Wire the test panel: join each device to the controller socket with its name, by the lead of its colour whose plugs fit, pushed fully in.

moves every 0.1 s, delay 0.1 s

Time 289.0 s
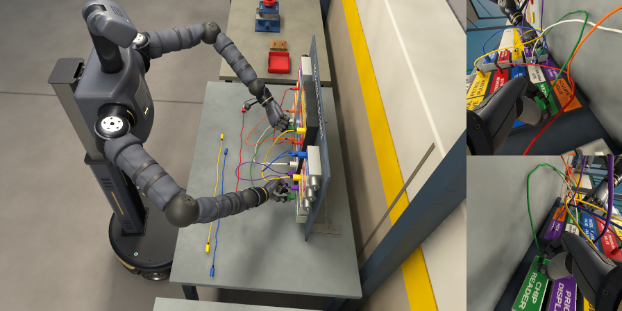C552 R555796435585553492508503600004t516534624i516561626m506545563r490543556l478542551e466719375 L562779511581558491509502600004t516466624i516439625m506455563r490457556l478458551e477713588

L511502502
hold
hold
hold
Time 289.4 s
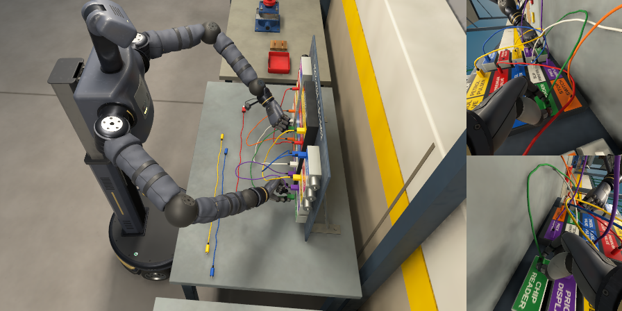C552 R555796435585553492508503600004t517534624i516561626m506545563r490543556l478542551e466719375 L562778511581558491509502600004t517466624i516439625m506455563r490457556l478458551e477713588

hold
R511499496500501499500 L512502503
R512498494500500497500 L513502504500501499500
R512498494500497496500e498505499 L513502505501503499500
R513500492499494496500e501500501 L514501505501505500500
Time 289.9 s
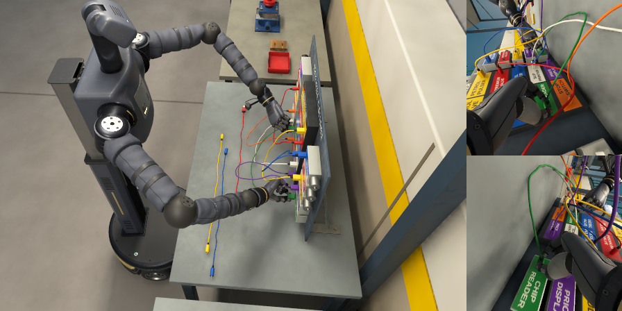C552 R555795435586551493506503600004t517534624i516561626m506545563r490543556l478542551e466720374 L562779511581557489512502599004t517466624i516439625m506455563r490457556l478458551e477713588

R514500492498495497500e506495504 L515501505502505501500
R514499495498500500500e504498503 L516500503502500504500
R514498497499505502500e498506500 L517500501502495505500
R514499498500507500500e496513500 L516501500502493501500
